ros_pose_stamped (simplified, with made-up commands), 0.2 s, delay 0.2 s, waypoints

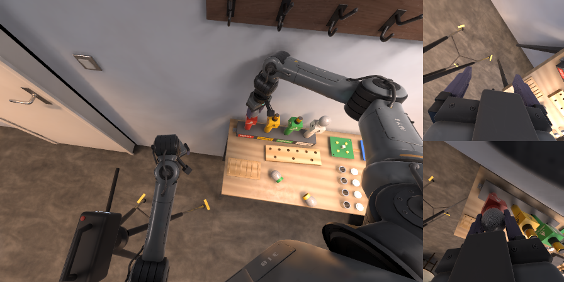R 471 -433 218, 0 0 -100, -1 -100 0, 46. L 462 -11 240, 12 0 -99, 0 -100 0, 94. Base. Camera 207 -29 966, 31 -19 -93, -53 -85 0
right_pose: {position: {x: 0.4710, y: -0.4330, z: 0.2185}, orientation: {x: -1.000, y: 0.006, z: 0.001, w: 0.001}}
right_gripper: {position: 0.0460}
left_pose: {position: {x: 0.4617, y: -0.0115, z: 0.2404}, orientation: {x: 0.998, y: -0.001, z: 0.060, w: 0.001}}
left_gripper: {position: 0.0940}
base: {forward: 0.0000, left: 0.0000, turn_left: 0.000}

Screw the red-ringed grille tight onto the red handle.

right_pose: {position: {x: 0.4711, y: -0.4328, z: 0.2190}, orientation: {x: -0.970, y: 0.241, z: 0.001, w: 0.001}}
right_gripper: {position: 0.0423}
left_pose: {position: {x: 0.4616, y: -0.0116, z: 0.2408}, orientation: {x: 0.999, y: -0.002, z: 0.054, w: -0.003}}
base: {forward: -0.0002, left: 0.0003, turn_left: -0.001}
